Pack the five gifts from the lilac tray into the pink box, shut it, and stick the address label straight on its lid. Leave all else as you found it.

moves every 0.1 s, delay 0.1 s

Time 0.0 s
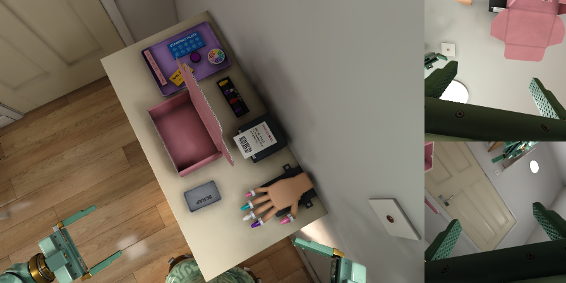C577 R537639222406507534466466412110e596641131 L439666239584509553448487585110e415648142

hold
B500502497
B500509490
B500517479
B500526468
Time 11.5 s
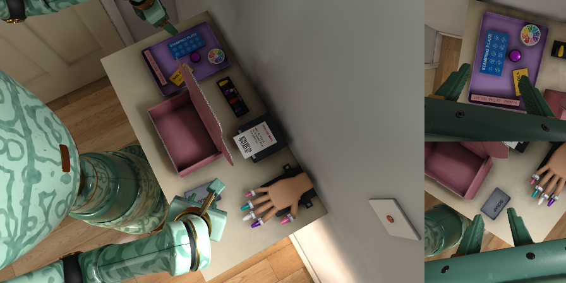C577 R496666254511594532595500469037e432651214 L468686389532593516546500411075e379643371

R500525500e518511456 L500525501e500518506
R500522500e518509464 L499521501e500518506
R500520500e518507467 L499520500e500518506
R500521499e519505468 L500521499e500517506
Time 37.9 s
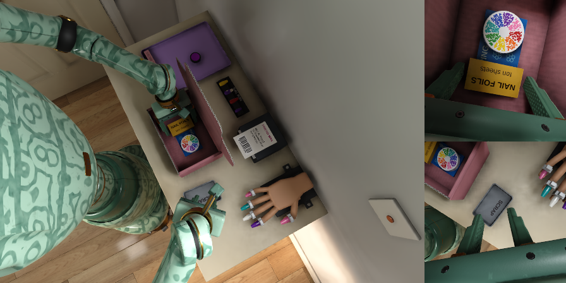C577 R496687254510594532595500469037e453655177 L476722316518591464411500454092e400667365

L498480499
L497467498
L495458500500500500495
L491457508
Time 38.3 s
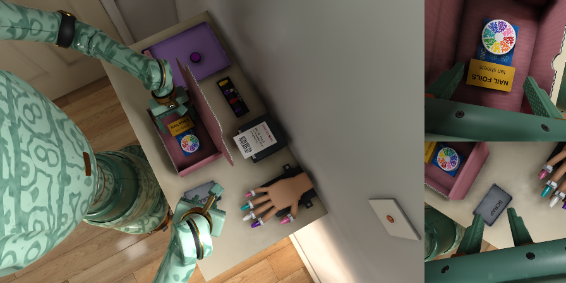C577 R496687254510594532595500469037e453655177 L475711315519591464411500454089e400665368

L485464519501500501489
L480480533502500502500e483483528
L476495543502499502489e472482528
L474503547502499502500e466480528
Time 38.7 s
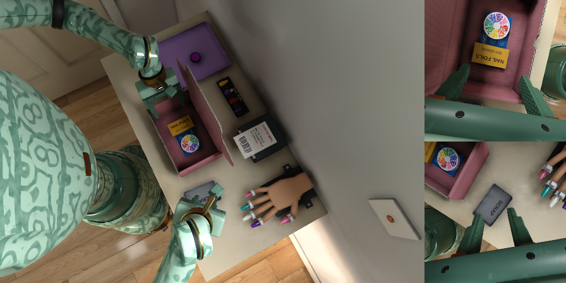C577 R496687254510594532595500469037e453655177 L468699325518592466411500454065e397659378

L474505548502499501488e466476527
L474505548502499501500e467473525
L475505548503499502483e470471522
L476506548503499502500e474471519
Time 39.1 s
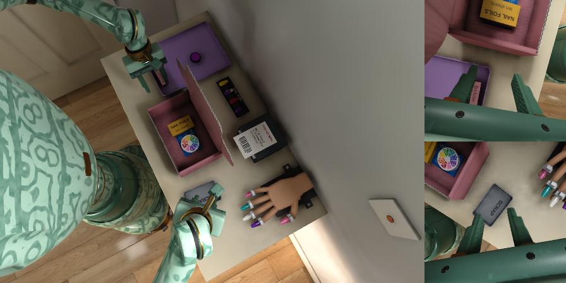C577 R496687254510594532595500469037e454655177 L457701346517594469412500452040e383649390

L478508548503499502495e478472516
L483512547503499502500e483477511
L489514544502500501495e489485506
L496514533502500501500
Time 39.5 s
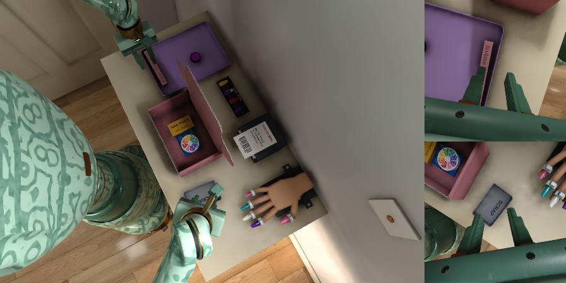C577 R496687254510594532595500469037e453655177 L449705366515595473413500451025e373637397

L501512521
L502507510
hold
L500499500
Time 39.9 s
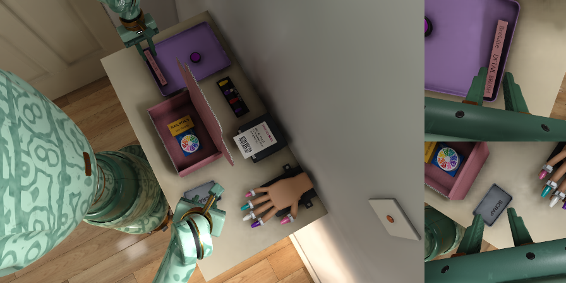C577 R496687254510594532595500469037e453655177 L449710374514596474413500451026e372637397

hold
hold
hold
L505506498
L510512496500499500500
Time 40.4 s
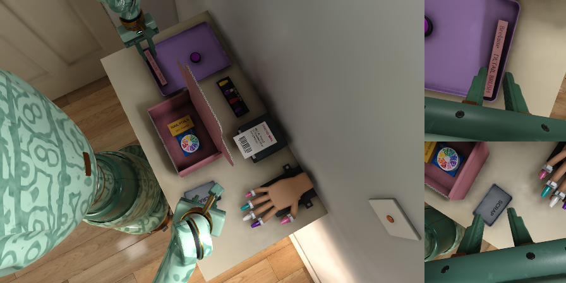C577 R496687254510594532595500469037e453655177 L449710374514596475413500451026e372637397

L513516495
L513517495
L509515496
L505511498
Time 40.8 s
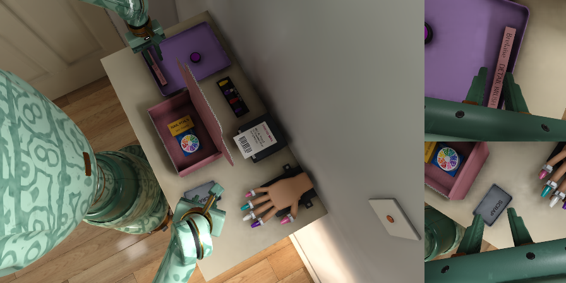C577 R496687254510594532595500469037e453655177 L454716372514596475413500450026e377644393

L502509499
L500509500
hold
hold
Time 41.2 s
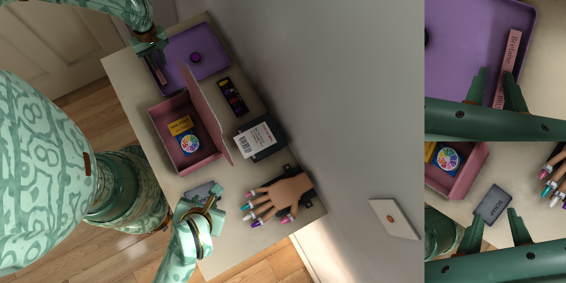C577 R496687254510594532595500469037e453655177 L455721372514596475413500450026e378647390

hold
L500501500
hold
L500500500
L501500500
L502500501
L503500502
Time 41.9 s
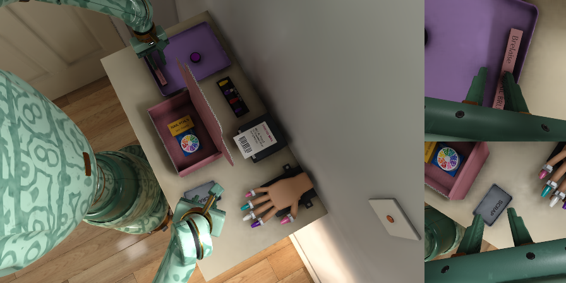C577 R496687254510594532595500469037e453655177 L455721372514596475413500450026e378647390

L504500503
L505500502
L505500502
L504500502
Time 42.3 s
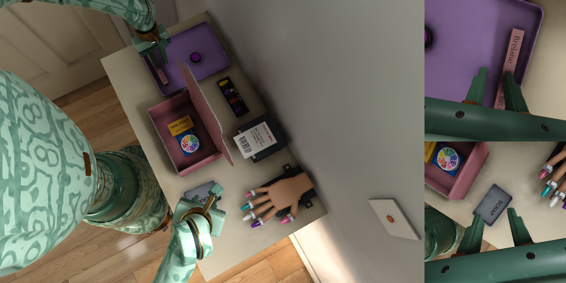C577 R496687254510594532595500469037e453655177 L457721373514596475413500450026e380648390

L503501502
L502500501
L501500501
hold
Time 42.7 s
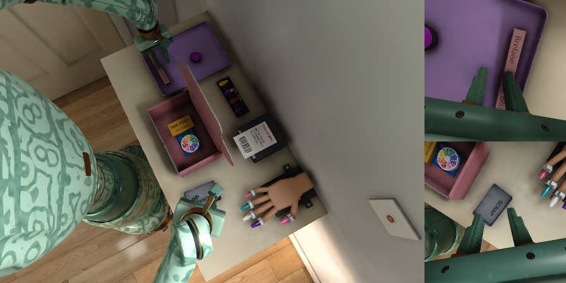C577 R496687254510594532595500469037e453655177 L458721374514596475413500450026e381648390

hold
hold
L498494499
L496488498500500500506
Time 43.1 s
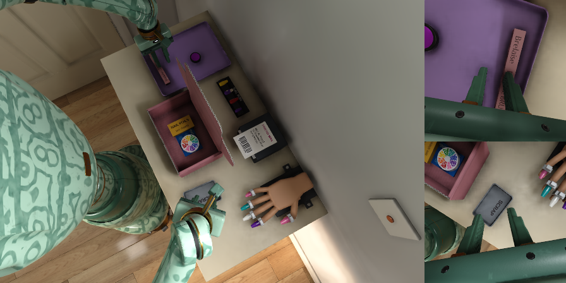C577 R496687254510594532595500469037e453655177 L459721374514596475413500450026e381648390

L492488495500499499500
L489492494
L492496496
hold
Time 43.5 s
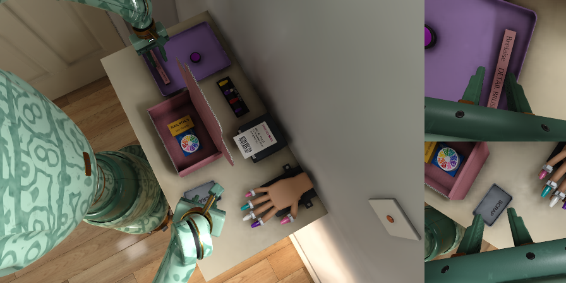C577 R496687254510594532595500469037e453655177 L456717372515596475414501450032e378645392

L500500499
hold
hold
hold
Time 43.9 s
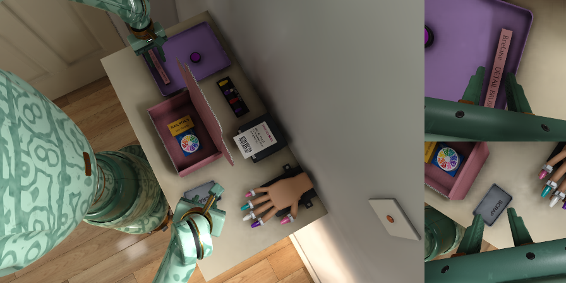C577 R496687254510594532595500469037e453655177 L455716372515596475414501450032e377644392

L499505500
L498510500
L498511499
L499510500
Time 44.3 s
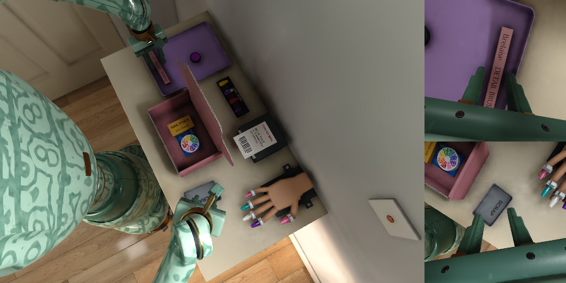C577 R496687254510594532595500469037e453655177 L455719372515596475414500450032e377645392

L499510500
L500509499500500500496
L499505499
L499501500501500500496
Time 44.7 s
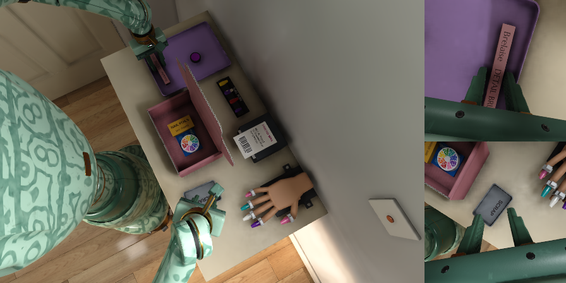C577 R496687254510594532595500469037e453655177 L455723371515596475414500450028e377648390

hold
L499500500500500500496
hold
L500500500500500500496
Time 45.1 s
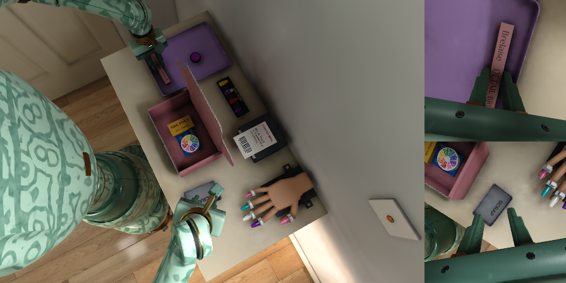C577 R496687254510594532595500469037e453655177 L454723371515596475414500450019e377648390

hold
L500499500500500500496
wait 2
L499491499
L499480498
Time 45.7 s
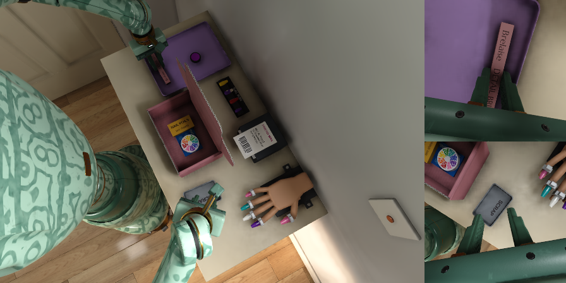C577 R496687254510594532595500469037e453655177 L454723371515596475414500450017e377648390

L496468495
L492461489e492478514
L487459479500501500500e491477513
L486462468
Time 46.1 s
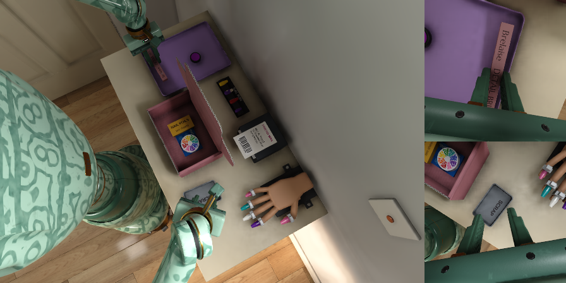C577 R496687254510594532595500469037e453655177 L453711369515596476414501449017e375641395

L494471459499501501500
L505481451499501501500
L515489448499502500500
L520495449e532537476
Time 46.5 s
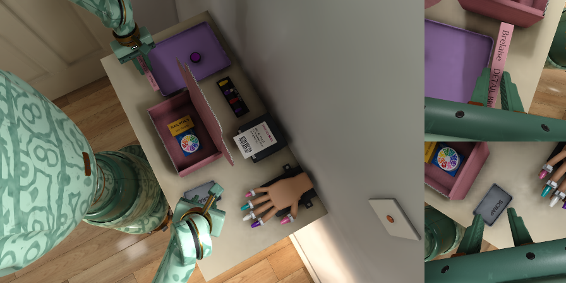C577 R496687254510594532595500469037e453655177 L450699353514596475413500451017e377639396

L523500450e536537471
L525502450500501500500e539533468
L526502451e540528466
L526502451500501499500
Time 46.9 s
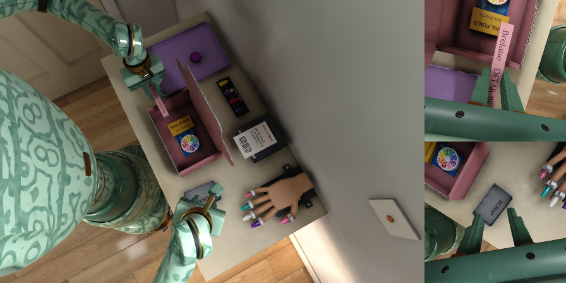C577 R496687254511594532595500469037e453655177 L460698331514596475412500452017e392654385

L525502453500501499500
L523502456
L518502465
L512501476500501499500
